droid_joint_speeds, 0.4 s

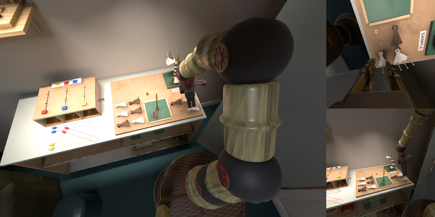R joints 1 3 32 109 -24 40 -67, 480 -80 133, -3 -26 -97, 100 -10 0, 34. Torso joints 250. Camera 43 178 875, 49 -10 -86, -19 -98 0

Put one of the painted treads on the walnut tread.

[0.01, 0.01, 0.02, 0.01, -0.02, -0.04, 0.00, 0.74, 0.000]
